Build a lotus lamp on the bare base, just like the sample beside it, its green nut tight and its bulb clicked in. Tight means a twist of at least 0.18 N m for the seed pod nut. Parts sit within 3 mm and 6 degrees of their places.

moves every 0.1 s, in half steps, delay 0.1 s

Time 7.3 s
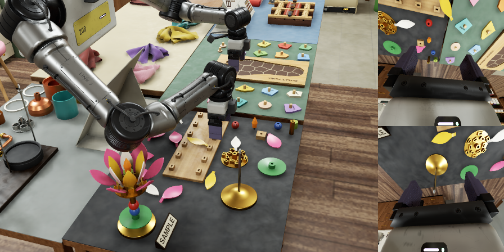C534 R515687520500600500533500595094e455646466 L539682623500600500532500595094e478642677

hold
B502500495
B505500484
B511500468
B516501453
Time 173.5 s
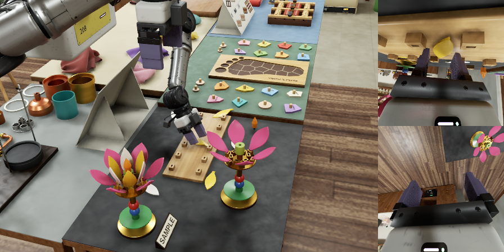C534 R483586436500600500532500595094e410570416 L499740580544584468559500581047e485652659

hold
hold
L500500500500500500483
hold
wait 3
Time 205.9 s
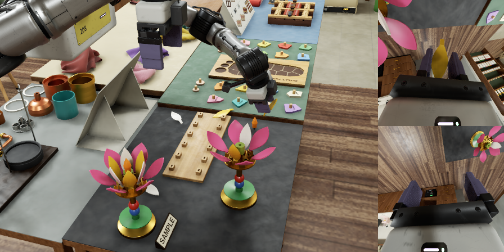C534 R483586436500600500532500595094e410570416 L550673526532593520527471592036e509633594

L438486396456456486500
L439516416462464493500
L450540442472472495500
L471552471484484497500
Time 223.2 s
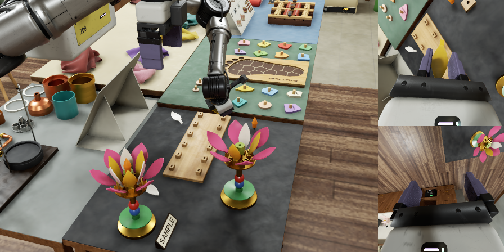C534 R483586436500600500532500595094e410570416 L520694567516581556524552418036e517622615

L455428412490552556500e518438447
L466436401488554554500
L478444393484556551500
L496456388482556547500
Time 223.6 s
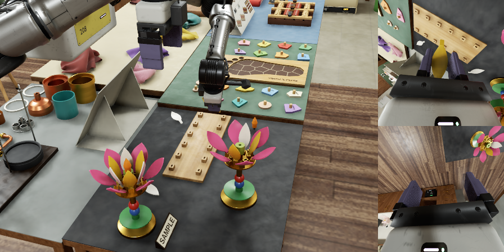C534 R483586436500600500532500595094e410570416 L513680546502590545469543415036e519613602

L514468386480556545500
L530482387476558543500
L542494391475556539500
L549510410477546529500
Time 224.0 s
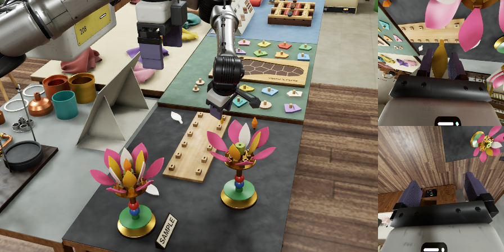C534 R483586436500600500532500595094e410570416 L519675522488594531427513433036e515612586

L547522430481534519500
L531534461490520510500
L517540485
L506528496
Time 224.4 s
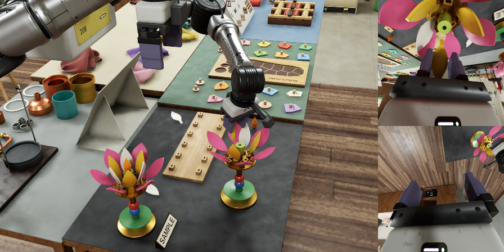C534 R483586436500600500532500595094e410570416 L526682512483595525416500446036e509616575

L502510500
hold
hold
L500520500502502502500
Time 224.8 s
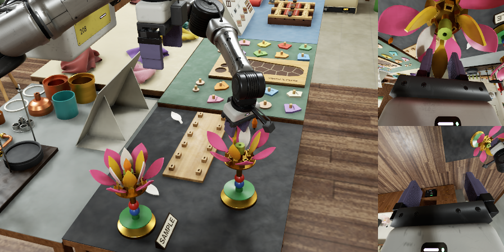C534 R483586436500600500532500595094e410570416 L526683512484595525416500446036e509616575

L500536498504504502500
L498528498
hold
hold
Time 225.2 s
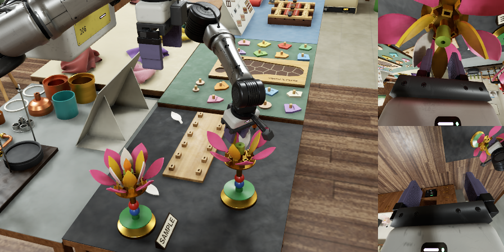C534 R483586436500600500532500595094e410570416 L526688511483595527415500447036e506619571

hold
L500500500
L502502500
L502504500
L500508500
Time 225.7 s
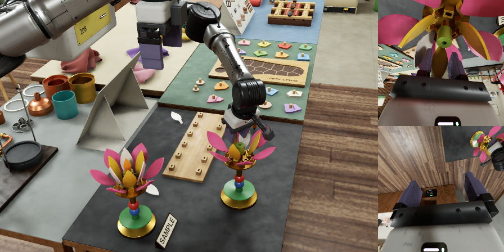C534 R483586436500600500532500595094e410570416 L526688511483595527415500447036e505619571

L498510500
L500510500
L500510500
L500512500
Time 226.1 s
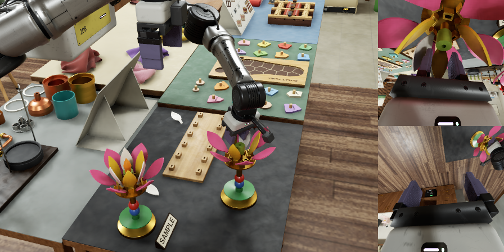C534 R483586436500600500532500595094e410570416 L526691511483595527415500447036e505621571

L500512500
L500512500
L500510500
L500506500
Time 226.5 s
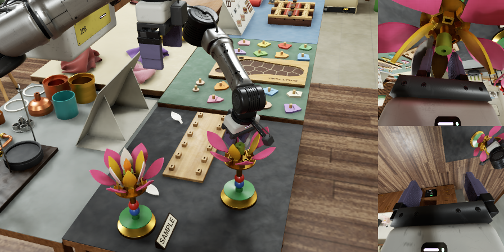C534 R483586436500600500532500595094e410570416 L526693511483595527415500447036e503622570

hold
hold
L500502500500500500510
L500502500500500500504
hold
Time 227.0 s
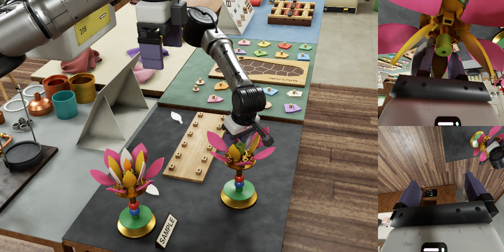C534 R483586436500600500532500595094e410570416 L526693511483595528415501447036e503622569

hold
hold
hold
L502502502
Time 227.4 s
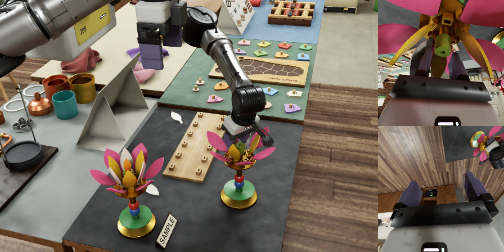C534 R483586436500600500532500595094e410570416 L526693511483595528415501447039e503622569

hold
hold
L506476494e506480496
L510446486498498500500
L515418481498484494500
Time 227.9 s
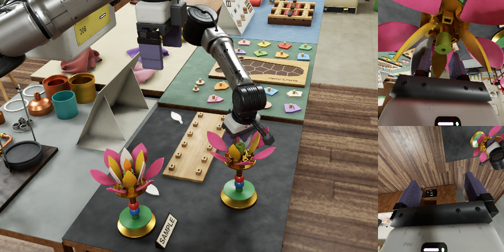C534 R483586436500600500532500595094e410570416 L527688510483595527416500446040e504618569

L509406484498468486500
L496408502497452480500
L481422523495438476500e553454574
L460452545495428476500
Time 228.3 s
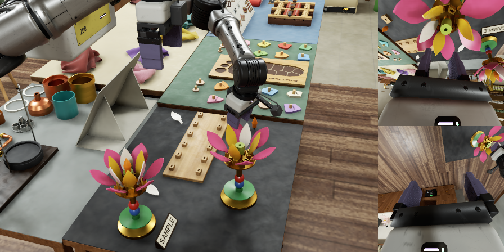C534 R483586436500600500532500595094e410570416 L526669510489597520439509421040e513608579

L440482554493424478500
L430512554491424480500
L426530549489424480500
L424544541487424484500
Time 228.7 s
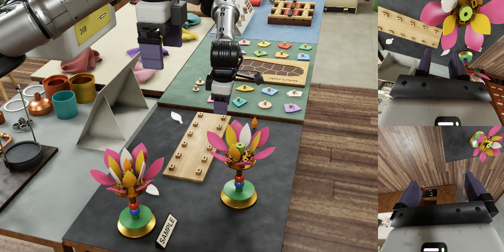C534 R483586436500600500532500595094e410570416 L512669521498600509493509401040e519610597

L425552531485424485500
L427558523482422487500
L427562517482422489500
L430564511480424491500
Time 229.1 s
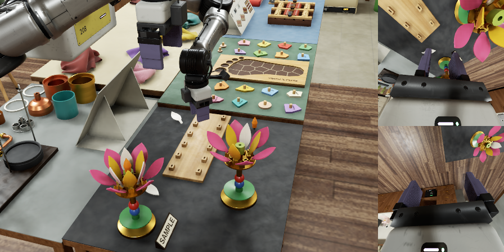C534 R483586436500600500532500595094e410570416 L496681527507600498549495413040e516623605

L432566506478424493500
L434568500476424495500
L436570494474424497500
L438572490472426499500
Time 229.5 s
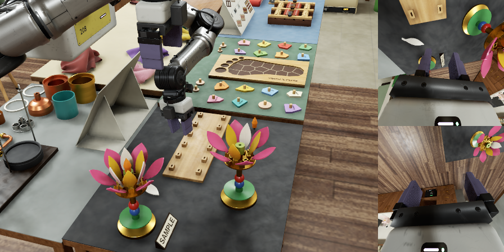C534 R483586436500600500532500595094e410570416 L482696526516598487587480456040e506642607

L440572486470426501500
L443574482468426505500
L445574480468428507500e412578509
L451576478466428507500e408572509
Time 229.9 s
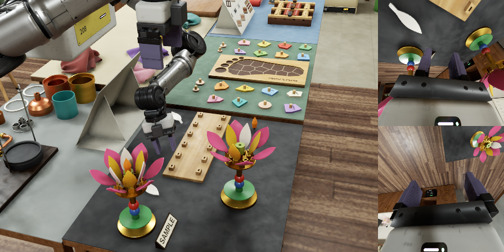C534 R483586436500600500532500595094e410570416 L469712523524594476597479513040e488661610

L453578474464430509500e402568509
L457580476466436511500e402558507
L467578479468444511500e410544503
L481568483478462507500
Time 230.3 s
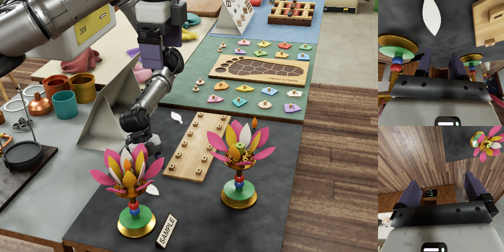C534 R483586436500600500532500595094e410570416 L460729517532588466579495561040e467673611

L490556492488480504500
L498532496
L500510500
hold
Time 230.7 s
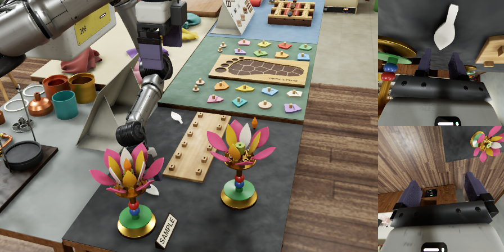C534 R483586436500600500532500595094e410570416 L459737516534587464573500568040e462676610

hold
L500504500500500502507
L500508498
L500512498
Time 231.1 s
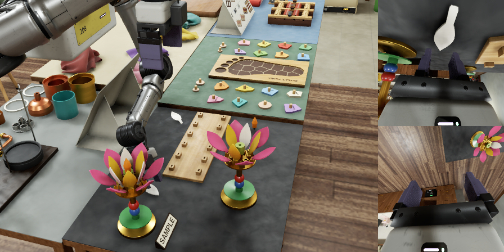C534 R483586436500600500532500595094e410570416 L459737516533587464573500568040e462676610

L500512500
L500512500
L500512500500502500500
L498518498
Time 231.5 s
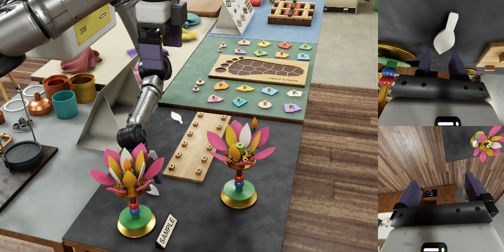C534 R483586436500600500532500595094e410570416 L459740516533587464574500567040e461676609

L498520500
L500514500
hold
hold
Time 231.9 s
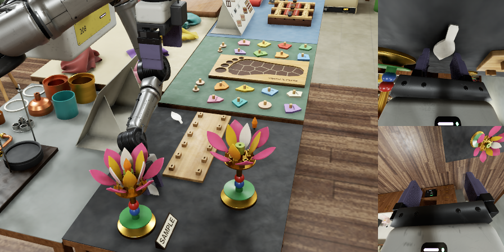C534 R483586436500600500532500595094e410570416 L459743516533587464574500567047e460676608

hold
hold
hold
L500500500500500500483
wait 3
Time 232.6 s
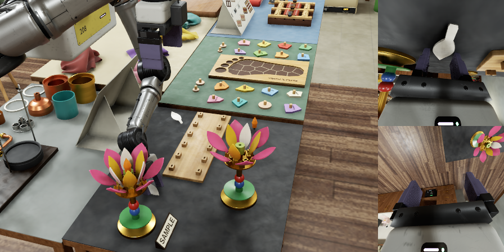C534 R483586436500600500532500595094e410570416 L459743516533587464574500567037e460676608

hold
hold
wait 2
L502482502
L510462506500498500500e520494513
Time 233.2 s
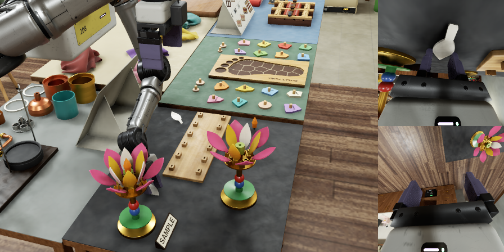C534 R483586436500600500532500595094e410570416 L459742516533587464574500567036e460676609

L531456517500494500500e529492521
L551458528500484500500e529492531
L561456538502464500500
L559452542502446500500
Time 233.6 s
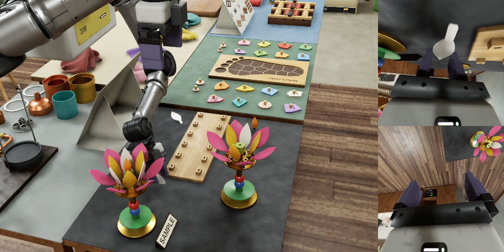C534 R483586436500600500532500595094e410570416 L469732522537588469564500577036e465675615

L543454540500446500500
L525460535500454498500
L493474524500466498500e478508503
L460490511500478498500e470510495
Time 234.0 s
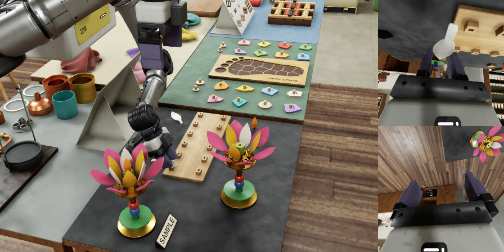C534 R483586436500600500532500595094e410570416 L474723529546587483534500594036e461676618

L434516498
L422544491
L432566490
L450574490
